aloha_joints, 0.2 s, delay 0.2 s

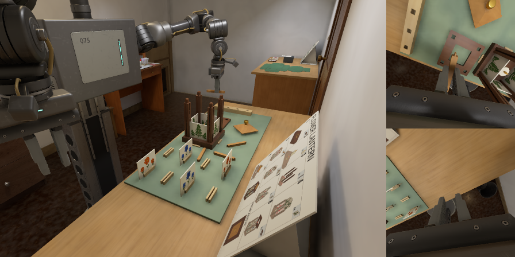R joints 131 47 -127 107 -78 24 -27, 490 -390 1086, 0 0 -100, -18 -98 0, 22. L joints 123 69 -124 126 -81 7 -20, 387 446 984, 1 0 -100, 28 -96 0, 11. Torso joints 745. Base. Camera 866 -509 1312, -49 74 -46, 84 55 -1
[2.139, 1.203, -2.165, 2.192, -1.408, 0.121, -0.343, 0.10, 2.293, 0.828, -2.225, 1.860, -1.354, 0.420, -0.470, 0.20, 0.745, 0.000, 0.000, 0.000]

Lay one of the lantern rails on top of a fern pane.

[2.280, 0.970, -2.165, 2.231, -1.343, 0.311, -0.204, 0.00, 2.292, 0.828, -2.225, 1.861, -1.353, 0.418, -0.469, 0.20, 0.746, 0.000, 0.000, 0.000]
